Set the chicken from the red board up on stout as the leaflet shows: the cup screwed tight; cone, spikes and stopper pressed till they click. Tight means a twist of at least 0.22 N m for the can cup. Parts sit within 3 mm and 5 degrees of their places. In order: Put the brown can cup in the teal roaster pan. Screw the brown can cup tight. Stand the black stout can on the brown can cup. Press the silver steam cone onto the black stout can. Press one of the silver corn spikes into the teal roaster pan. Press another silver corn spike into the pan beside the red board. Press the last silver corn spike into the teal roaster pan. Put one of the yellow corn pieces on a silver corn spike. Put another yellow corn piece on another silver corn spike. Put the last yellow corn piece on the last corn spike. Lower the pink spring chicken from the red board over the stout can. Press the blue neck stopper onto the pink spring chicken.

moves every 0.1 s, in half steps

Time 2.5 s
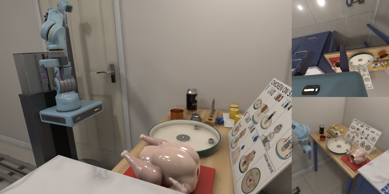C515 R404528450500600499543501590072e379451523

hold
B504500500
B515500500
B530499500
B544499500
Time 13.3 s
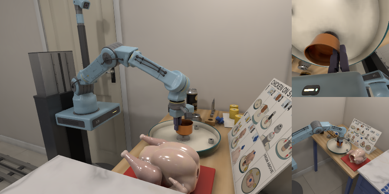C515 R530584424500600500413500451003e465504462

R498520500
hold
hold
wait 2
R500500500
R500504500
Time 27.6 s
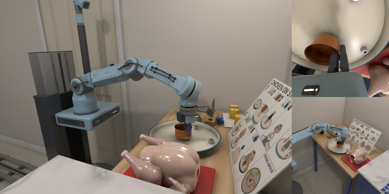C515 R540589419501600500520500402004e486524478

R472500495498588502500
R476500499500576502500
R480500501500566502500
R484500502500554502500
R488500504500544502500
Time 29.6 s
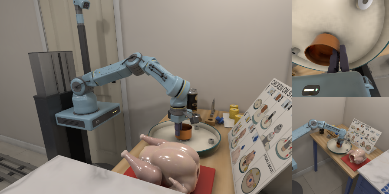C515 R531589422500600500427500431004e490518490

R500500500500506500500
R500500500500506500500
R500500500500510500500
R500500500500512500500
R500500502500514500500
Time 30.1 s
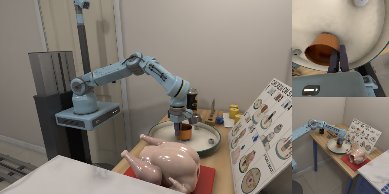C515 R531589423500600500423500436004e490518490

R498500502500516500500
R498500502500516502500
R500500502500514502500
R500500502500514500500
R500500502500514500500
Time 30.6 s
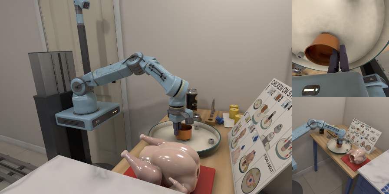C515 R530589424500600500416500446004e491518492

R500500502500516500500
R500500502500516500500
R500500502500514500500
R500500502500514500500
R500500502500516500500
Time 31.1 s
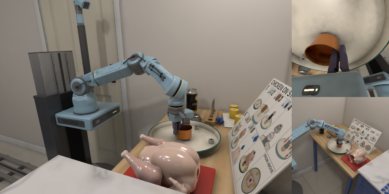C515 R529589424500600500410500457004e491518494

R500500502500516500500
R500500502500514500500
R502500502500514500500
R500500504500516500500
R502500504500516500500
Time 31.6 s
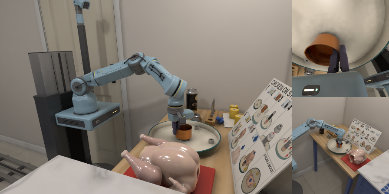C515 R529589426500600500405500469004e492519495

R502500502500514500500
R502498502500514500500
R502498502500514500500
R502500502500514500500
R502500504500516500500
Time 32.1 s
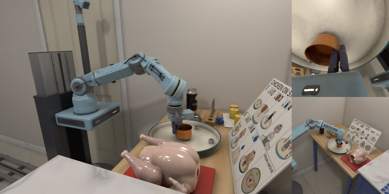C515 R529590427500600500402500480004e493519497

R502498504500516500500e506508510
R502498502500514500500
R502498502500514500500e508516510
R502498502500514500500
R504498502500514502500e506516510
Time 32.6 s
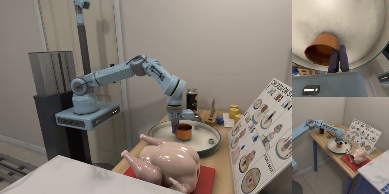C515 R528590428500600500400500491004e494521500

R504498502500514500500
R504498504500516500500e508518512
R504498502498516500500
R504498502498514500500e508516506
R504498502500514500500e506518510
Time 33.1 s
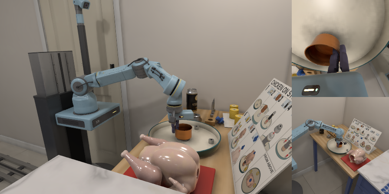C515 R528590429500600500400500504004e496525503

R504498502498514500500e510526510
hold
hold
R506498496498502500510
R506498494498502502509e502512498
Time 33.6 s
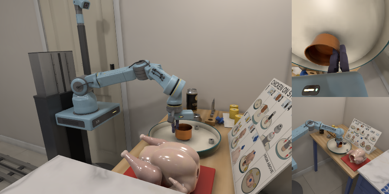C515 R529590429500600500400500508007e497528504

R502498494e502514504
R498498500498500500500e504510506
R498498498500490498500e502510502
R500498492500476500500
R500500482500456500500
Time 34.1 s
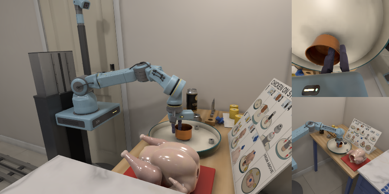C515 R528589428499600500400499496015e498531504

R503500476500434500500
R509500468500412500500
R519500466500398500500
R525500469500392500500
R531500475502392500500
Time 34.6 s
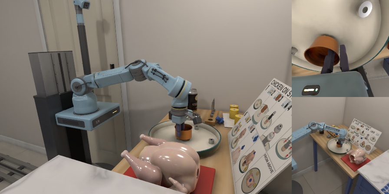C515 R533589419500600499441499419015e493527491

R534500483502392500500
R536500489500394498500
R534500497500406498500
R528500501500422500500
R520502503502444500500
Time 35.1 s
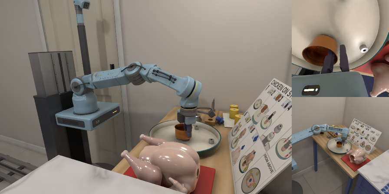C515 R541589418501600500523499403015e488530480

R512500502502468500493
R504500506500486500500
R498502510500498500485
R498502506500500500500
hold
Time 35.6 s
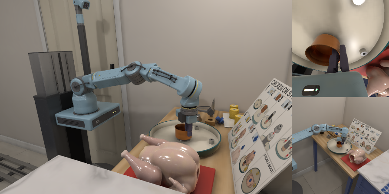C515 R542589420500600500533500406005e488529480

hold
hold
hold
R500502496498508500500
R500502496498514500500
R498502496500516500500
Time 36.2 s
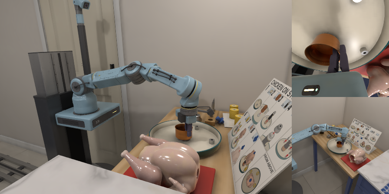C515 R541589419500600500530500405004e489529481

R498502496500516500500
R500502496498514500500
R498502496498516500500
R498502496500516500500
R498502496500516500500
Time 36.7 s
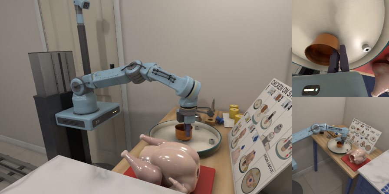C515 R540589419500600500518500402004e489528482

R498502496500516500500
R498502496498516500500
R498502496498516500500
R498502496500516500500
R498502496500516500500
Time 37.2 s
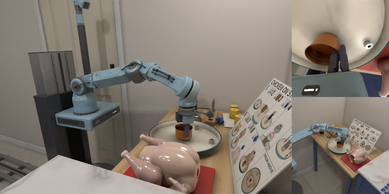C515 R539589419500600500507500400004e489528482

R498502496498516500500
R498502498498516500500
R498502498500516500500
R498502498500516500500
R498502498498516500500e508506504
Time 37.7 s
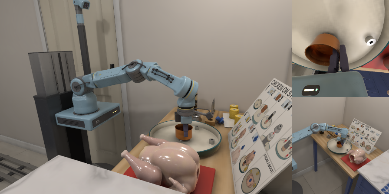C515 R538589419500600500495500400004e490527483

R498502498498516500500
R498502498500516500500
R498502498500516500500
R498500498498516500500
R498500498498516500500
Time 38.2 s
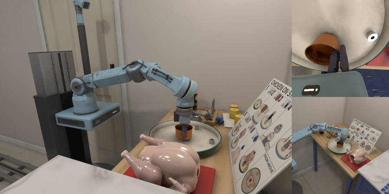C515 R537589419500600500483500401004e490527485

R498502498500516500500
R498502498500516500500
R498500498498518500500
R498500498498516500500
R498502498500516500500
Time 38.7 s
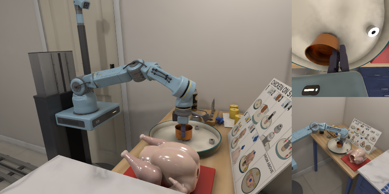C515 R536589419500600500471500404004e491527486

R498502498500516500500
R498500500498516500500
R498500500498518500500
R498502500500518500500
R498502500500516500500
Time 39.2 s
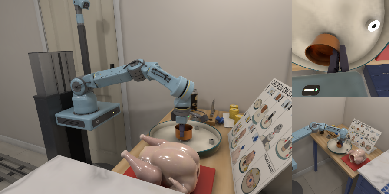C515 R535589420500600500460500408004e491527488

R498500500498516500500
R498500500498516500500
R498502500500516500500
R498500500500516500500
R498500500500516500500
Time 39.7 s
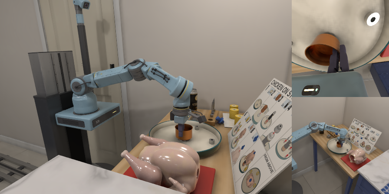C515 R534589420500600500449500414004e492526489

R498500500498516500500
R498500500498516500500
R500500500500516500500
R500500500500516500500
R500500500498516500500
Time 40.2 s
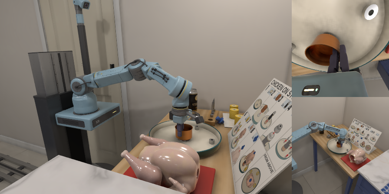C515 R533589421500600500440500420004e492526490

R498500502498516500500
R500500500500514500500
R502500500500510500500
R502500500498508500500
R502500500498508500500
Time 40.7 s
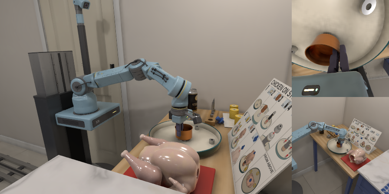C515 R532590421500600500433500426004e493526492

R502500500500508500500
R502500500500508500500
R500500500498512500500
R500500502498514500500
R500500500500512500500
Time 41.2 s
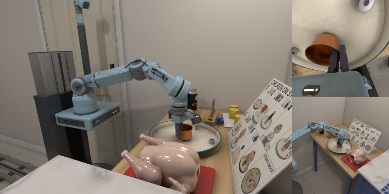C515 R532590422500600500428500430004e493526493

R502500500500508500500
R502500500498508500500
R502500500498508500500
R502500500500508500500
R502500500500508500500
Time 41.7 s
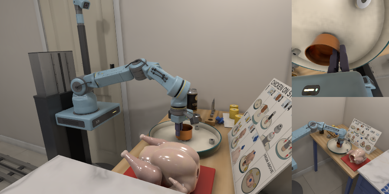C515 R531590422500600500425500434004e493526493

R502500500498508500500
R502500500498508500500
hold
hold
R500500500500500500500
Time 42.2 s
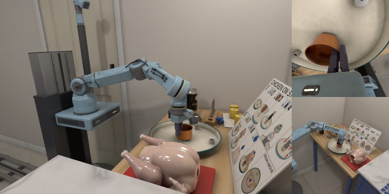C515 R531590422500600500423500436004e494526494

hold
hold
hold
R500500500500500500500
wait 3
R500500500500502500510
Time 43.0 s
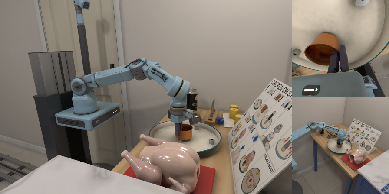C515 R531590422500600500424500435004e493526494

R502500498500504500503
R502500498500506500509
R498500496
R494500494500500502500
R496500492500490502500
